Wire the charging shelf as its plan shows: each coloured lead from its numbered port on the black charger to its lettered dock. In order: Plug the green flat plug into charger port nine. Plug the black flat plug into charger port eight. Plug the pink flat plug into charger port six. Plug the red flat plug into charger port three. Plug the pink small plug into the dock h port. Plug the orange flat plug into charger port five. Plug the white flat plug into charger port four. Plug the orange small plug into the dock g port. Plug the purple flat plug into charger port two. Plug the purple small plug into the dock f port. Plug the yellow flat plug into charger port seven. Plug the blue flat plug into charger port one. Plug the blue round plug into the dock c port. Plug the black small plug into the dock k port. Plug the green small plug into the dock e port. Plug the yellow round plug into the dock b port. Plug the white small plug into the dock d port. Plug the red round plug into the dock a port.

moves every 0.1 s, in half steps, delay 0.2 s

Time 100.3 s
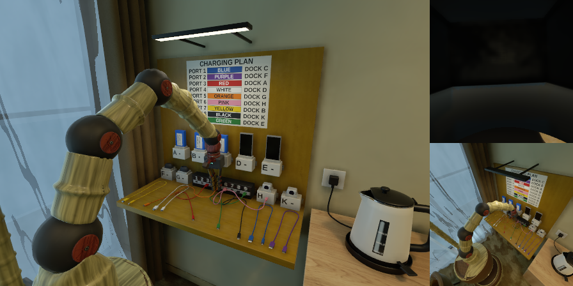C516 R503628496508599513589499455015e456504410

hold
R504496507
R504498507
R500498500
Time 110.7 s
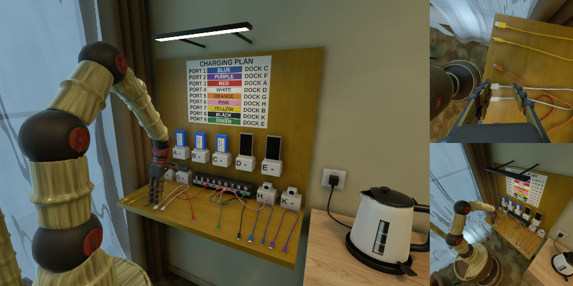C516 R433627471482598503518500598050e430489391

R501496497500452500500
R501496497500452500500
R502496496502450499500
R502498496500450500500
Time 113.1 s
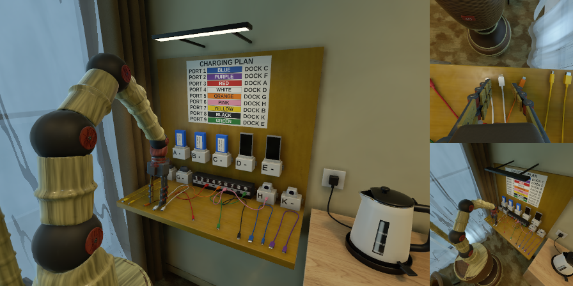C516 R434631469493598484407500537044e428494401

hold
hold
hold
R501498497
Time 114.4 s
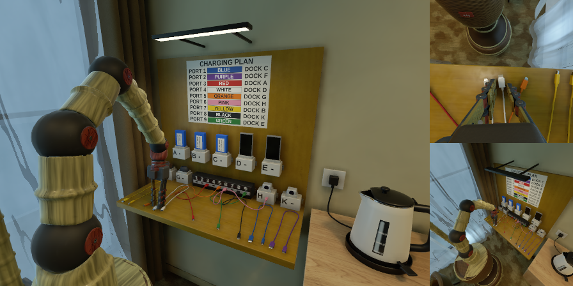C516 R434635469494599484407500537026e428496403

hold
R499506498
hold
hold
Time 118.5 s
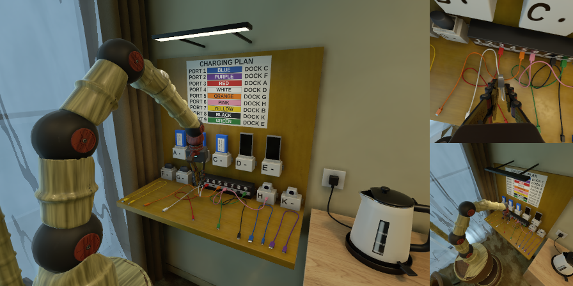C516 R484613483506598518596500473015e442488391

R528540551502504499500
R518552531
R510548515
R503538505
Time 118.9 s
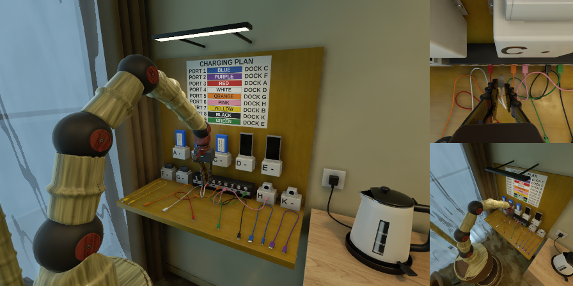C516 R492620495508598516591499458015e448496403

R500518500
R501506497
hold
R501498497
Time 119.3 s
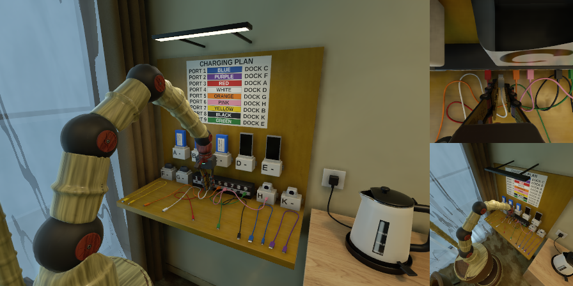C516 R493628498509598517591499458015e450500408

hold
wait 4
R504496502501504502500
R508496509499506503500
R508496509
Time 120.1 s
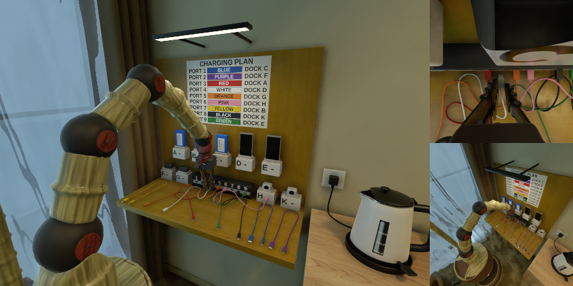C516 R494629498509598517591499458015e450500408

R506498506
R504498502
R502496503
R503494505
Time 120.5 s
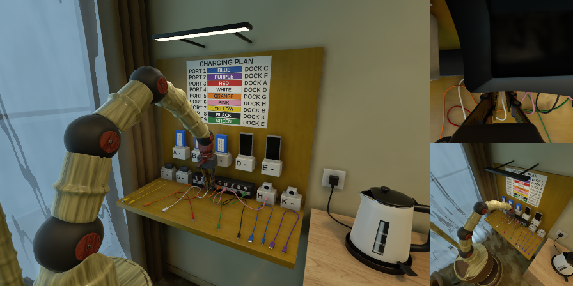C516 R495629500508598516590500456015e452502410

R504494507
R506494510
R506494510502500499500
R507494512
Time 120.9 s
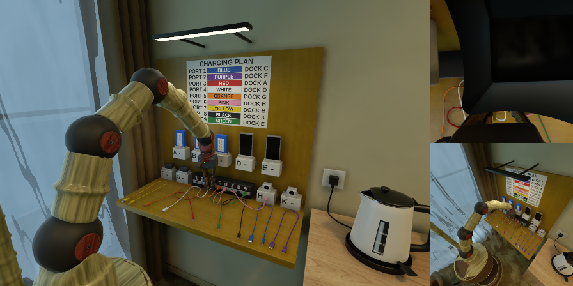C516 R495628501507599515590500456015e452503411

R507492515
R507492515
hold
R505494508
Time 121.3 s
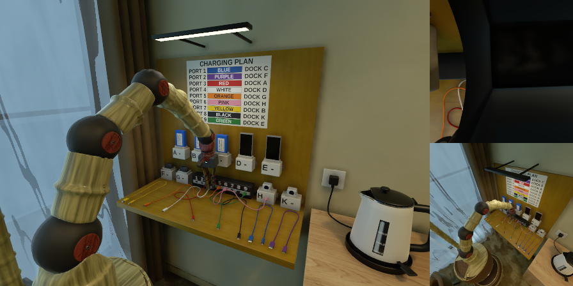C516 R496628501507599514590500456015e453504412

R504496507
R501496502
R498496494
R497496492
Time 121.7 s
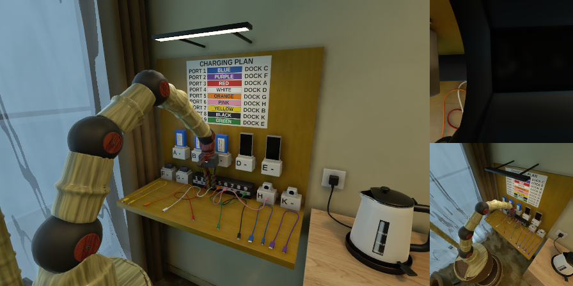C516 R496628502507599515590500456015e453504412

hold
hold
R499496498
R501496502500500500510
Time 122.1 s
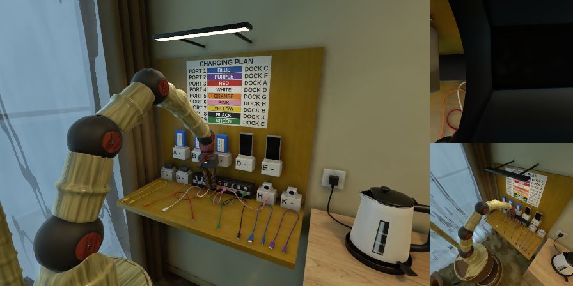C516 R496629502508598516590500456015e452503411

R502496503500500500509
hold
hold
hold
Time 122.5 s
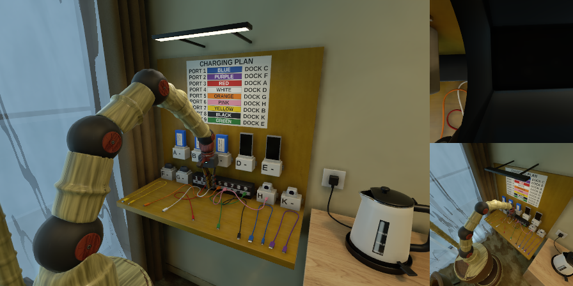C516 R496628502508598515590500456015e452503412

hold
hold
hold
hold
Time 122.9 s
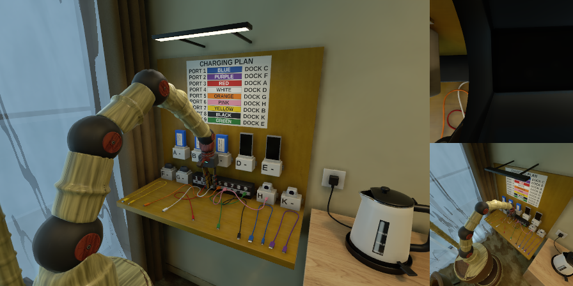C516 R496628502508598515590500456024e452503412

R501496497
R500492496
R496466490
R493440481
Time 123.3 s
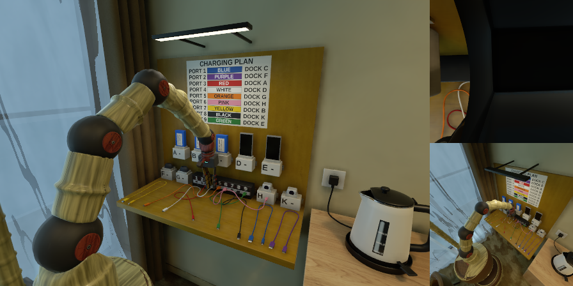C516 R496628502508598516590500456024e452503411

R482432460
R469444437501498502500
R455460425500486500500
R443474425500472500504
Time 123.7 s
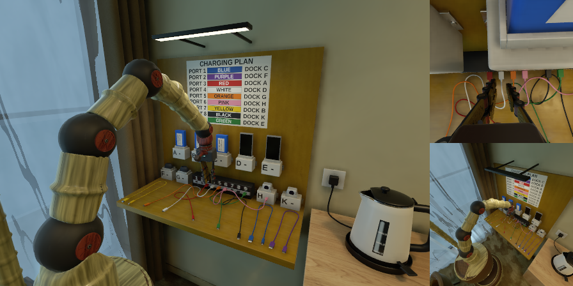C516 R493618497508598516590500456024e449497405

R442490449498456501500
R446498475498444501506
R450504492497438499500
R450504492498436501508
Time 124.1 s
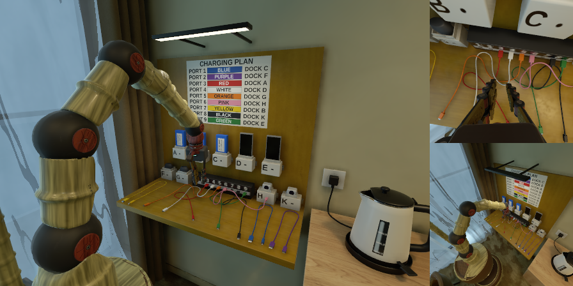C516 R481613484504598519598500479024e442488391

R449502490498436501500
R450502489500438500500
R449502490500438500500
R450502492501436502504
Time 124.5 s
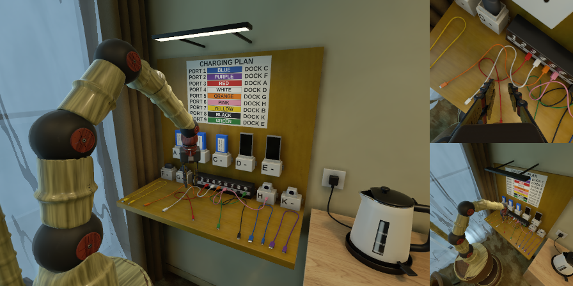C516 R470614482496598517596500527032e440487390

R450502492499436503500
R451502491498438501503
R450502489500438500500
R450502489500438500500
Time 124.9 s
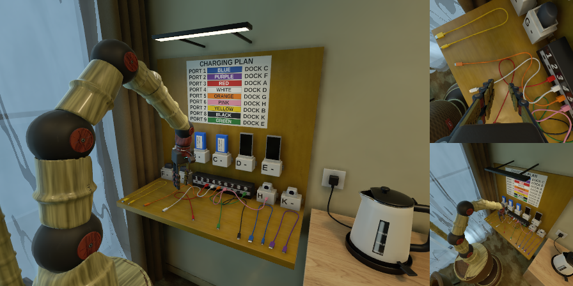C516 R458616481487598512569500572038e437488391

R450502489500438500500
R451502491501438502504
R451502491501438502500
R451500491500438500503
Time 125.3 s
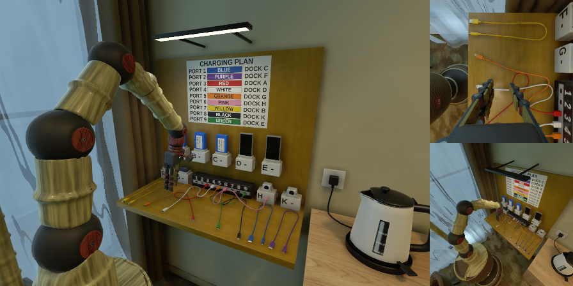C516 R448617479483598506535500594039e435488392

R449500490500438500500
R450500492501438502500
R450502489501438502500
R453502489500438500504
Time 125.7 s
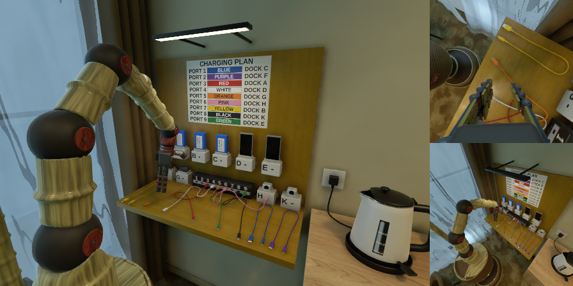C516 R436617478482598497482500598044e431489395

R453502489500438500500
R452504492500440500500
R461516494500448500500
R470528498500460500500
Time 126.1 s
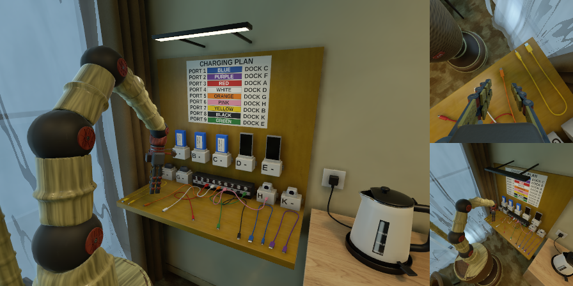C516 R426619476485598490444500583048e428490397

R485534502499476503500
R498532504499490503500
R504518502
R502504499
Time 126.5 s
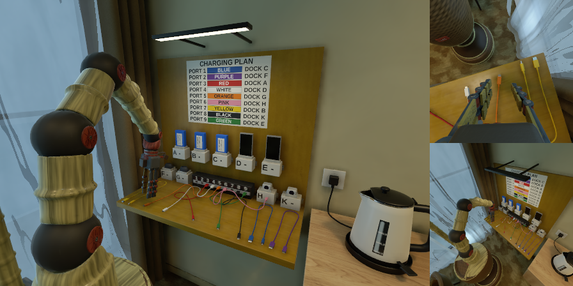C516 R421625477488598486425500566048e424493402

R499496498502500499500
hold
hold
hold
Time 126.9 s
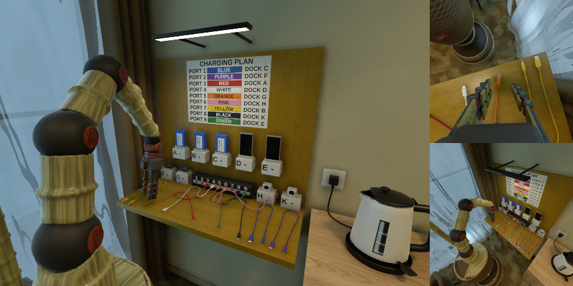C516 R421627477488598486424500565048e425494404

R507512493500510500474
R513526487502520499500
R511530488502518499500
R505526492500510500500
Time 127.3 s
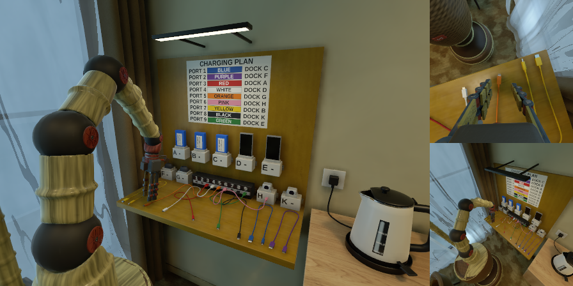C516 R422630476487598487429500571048e425495404

R501522494500504500500
R501516497
R501508497
R498508501501500502460
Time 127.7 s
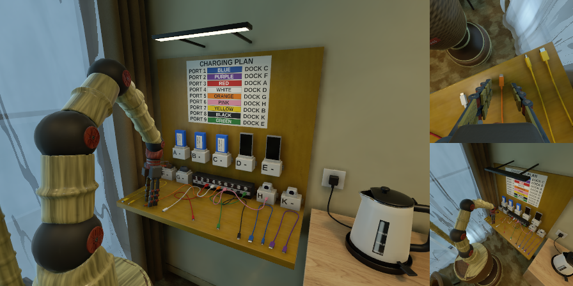C516 R423635475487598488433501574045e426497406

R497508502502500503463
Re502500515
hold
hold
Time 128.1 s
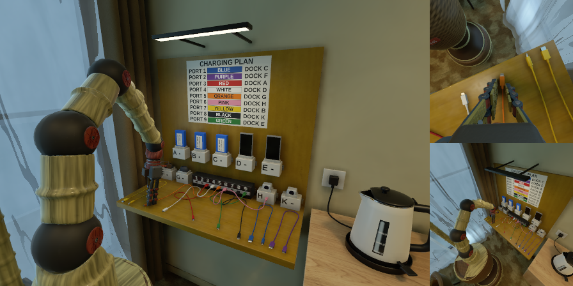C516 R423635475488598488434501575012e426497406

hold
hold
hold
hold
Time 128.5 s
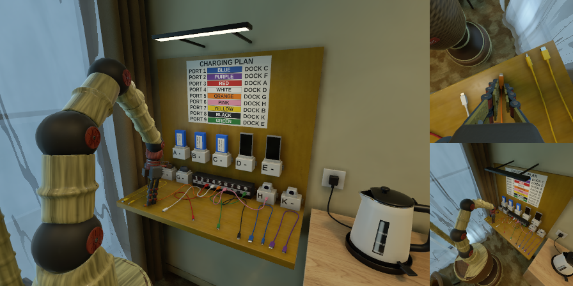C516 R423635475487598488433501575011e426496406

hold
R497476499
R497448499501502502500
R505430504500516500500
R510436508500534500500
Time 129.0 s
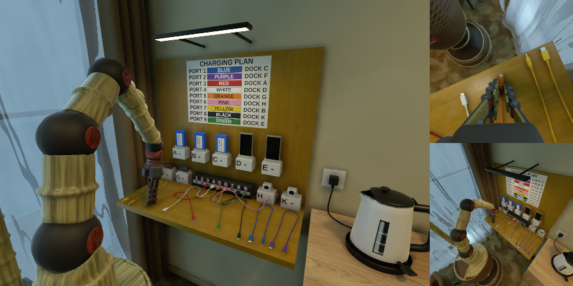C516 R423632476487598488433500575011e426494403

R513462518498548501500
R515486524498556501500
R516498525501560502500
R515496524503562501500
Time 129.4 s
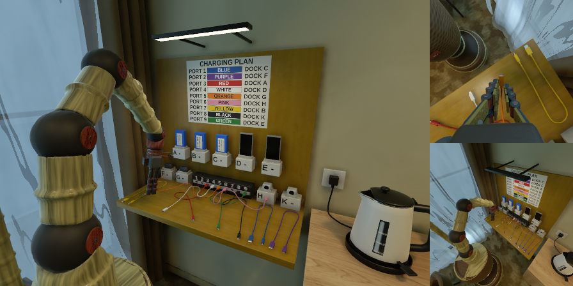C516 R425622478485598492452500588011e427491400

R516494521502562499500
R515494524500560500500
R515496524501560502500
R516498525501562502500
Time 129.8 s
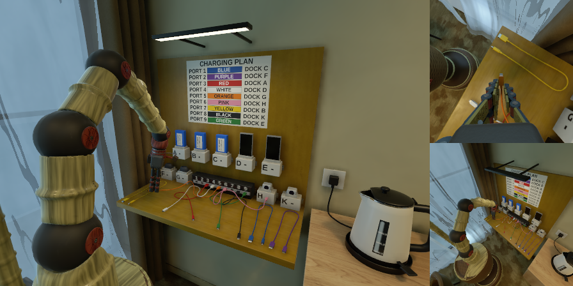C516 R428622484482598499496500600011e428491400

R517496523500562500500
R517494523502560499500
R517496523502560499500
R517496523500562500500
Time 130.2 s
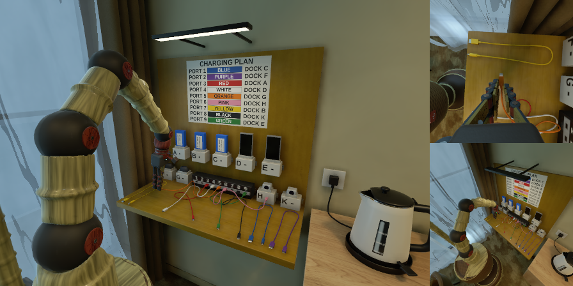C516 R431622490484598508546500589011e429492401

R516496525501562502500
R516494525503562501500
R517494523502562499500
R516494521500560500500
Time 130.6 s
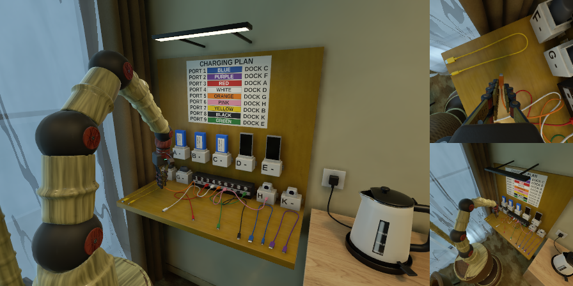C516 R435622496489598515581500559011e429492402

R514496522501560502500
R515498524501562502500
R517496523500562500500
R518496524500562500500
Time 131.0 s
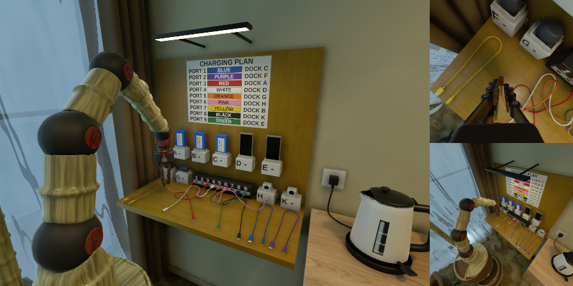C516 R438622501496598518597500522011e429493403

R519502530500560500500
R525506539500556500500
R528516548502540499500
R530522552503522501500
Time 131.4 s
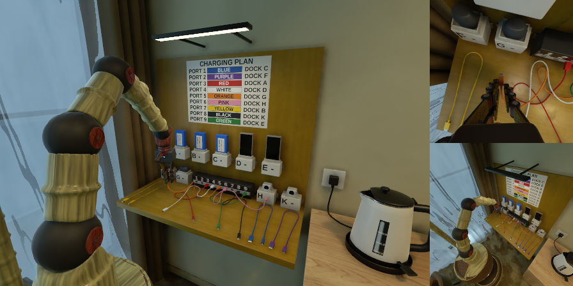C516 R442622507504598517597500477011e428495408

R525522543
R519514530
R510504515502500499500
hold
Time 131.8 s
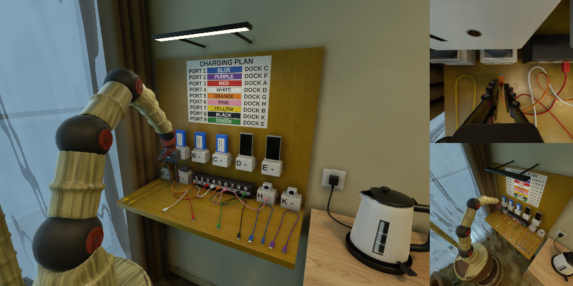C516 R447627518507598516591500458011e431503418

hold
hold
R502498499
hold
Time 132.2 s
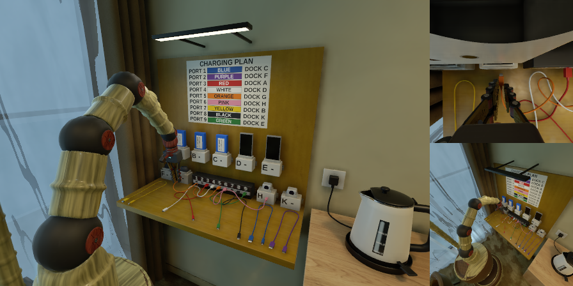C516 R448628520508598516591500457011e431504420

hold
hold
hold
hold
hold
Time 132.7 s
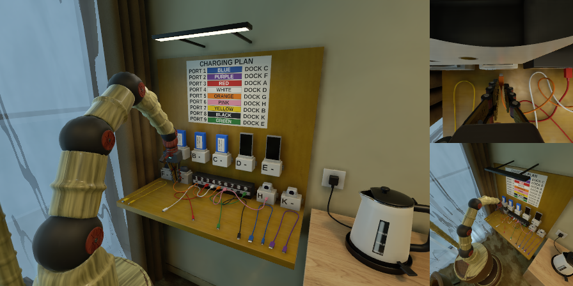C516 R449628520508598516591500458011e431505420

R507496503500504500500
R510496508
R509496506500504500500
R505496504
R504496502
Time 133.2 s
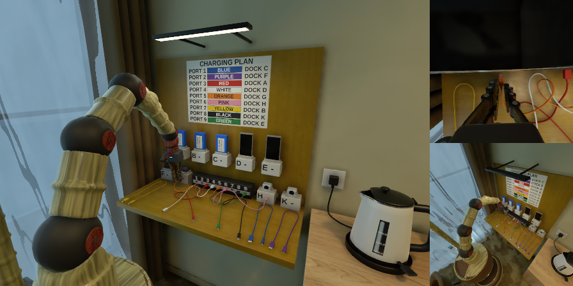C516 R450628522508598516589500455011e432506421

R505496504
R505496504
R504496507
R505496508
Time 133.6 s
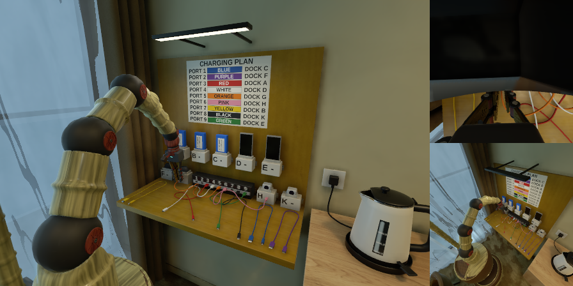C516 R450628523508598515589500455011e432506422

R506494510
R506494510502500499500
R506492510
R506492510
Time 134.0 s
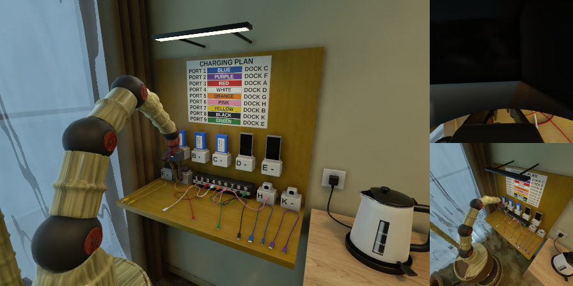C516 R451628523508599514589499455011e432507423

R509492511
hold
R508496509
R502498499
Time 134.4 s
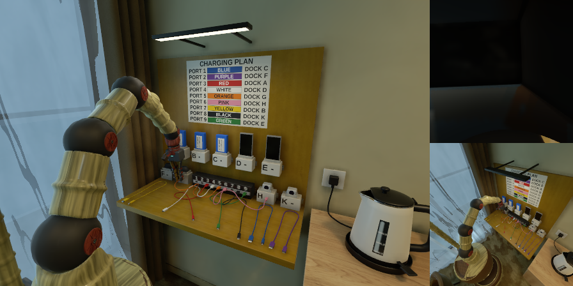C516 R451628524508599514589499455011e433508424

R497498492
hold
hold
R501496497
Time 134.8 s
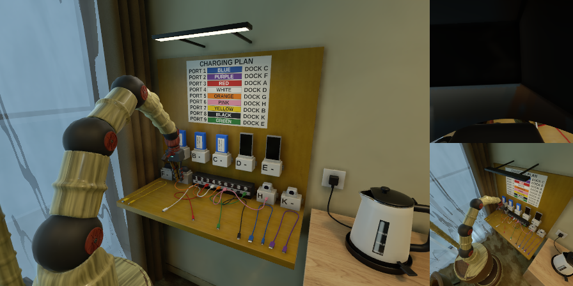C516 R451628524509598516589499455011e432507423

R503496501498500501510
R503496501500500500509
hold
hold
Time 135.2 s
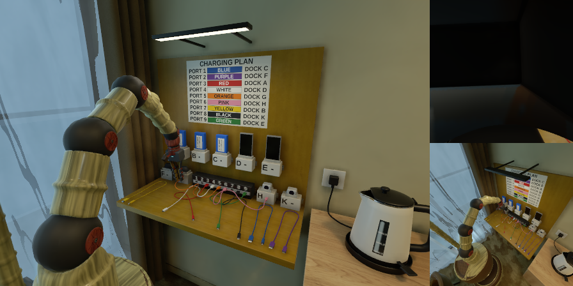C516 R451628524509598515589499455011e432507423

hold
hold
R501496497
R500496496
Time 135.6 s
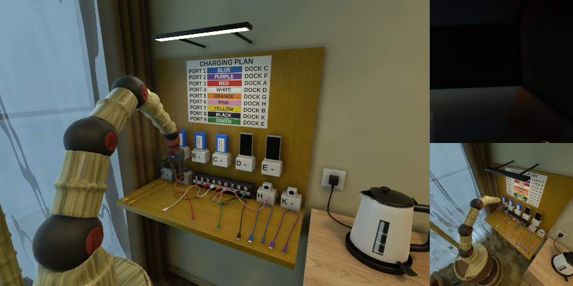C516 R451628524509598516589499455020e432507423

R498492494
R496466490
R494440483
R484432463
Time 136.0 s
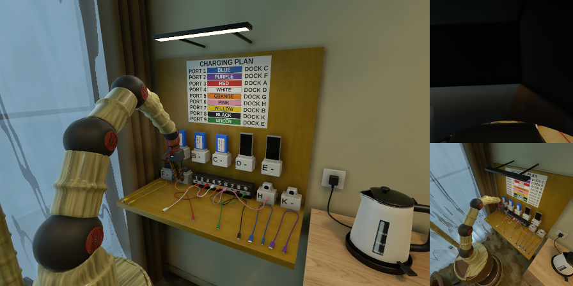C516 R451626523509598516589499455020e432506421

R475444438
R478460417498510501500
R492474405498522501503
R526488410498540501500
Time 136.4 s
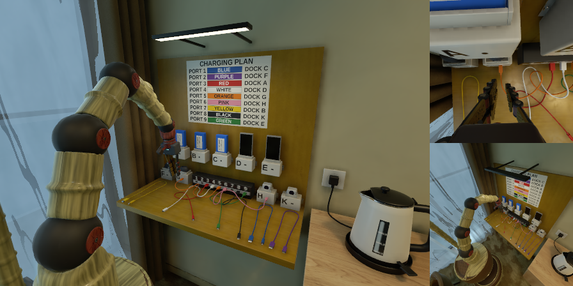C516 R446614512509598516588499453020e429495409

R558496420498554501505
R574502430498560501500
R578504432498562501507
R576504433498562501500
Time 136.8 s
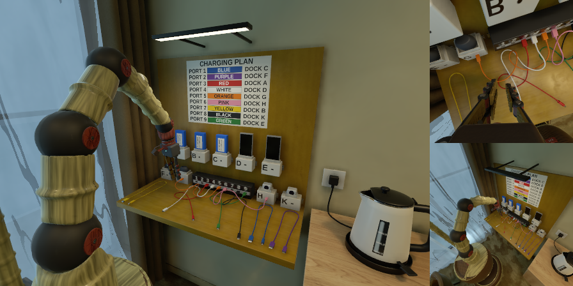C516 R456613494514598512566500425025e430490398

R576502433499562498500
R576502433499562498500
R576502433500562500504
R578504432500562500500
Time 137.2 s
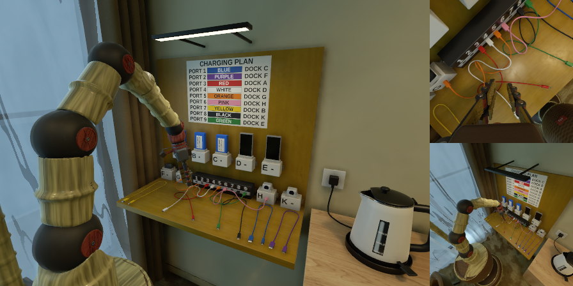C516 R470614482517598506531500405028e434488394

R578502432497562499503
R575502431497562499500
R576502433499562498500
R575502431499562498500
